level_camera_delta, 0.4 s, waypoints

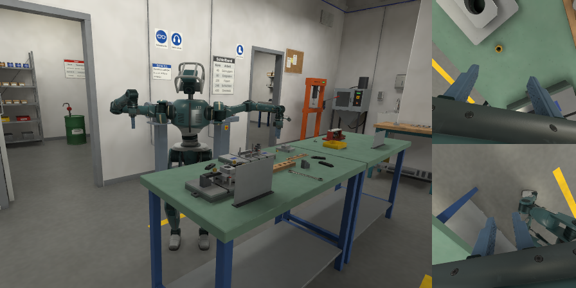R -535 280 1621, 0 100 0, -30 0 95, 26. L 495 371 1918, -1 100 0, -6 0 -100, 76. Base. Camera 502, 1 23 97, 100 -3 0

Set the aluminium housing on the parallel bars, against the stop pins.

R500500500 L569503552500432500500 B500500500
